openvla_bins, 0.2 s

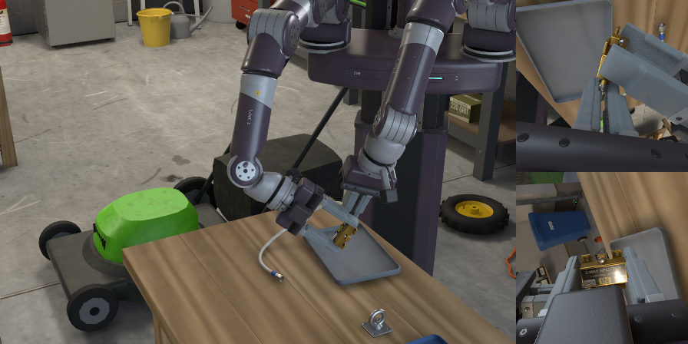R 161 118 1391, 84 54 7, -53 78 33, 54. L 178 80 1424, -29 73 61, -96 -23 -18, 10. Camera 818, -2 -90 -43

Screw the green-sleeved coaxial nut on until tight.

128 128 128 128 128 128 120 128 128 128 128 128 128 1
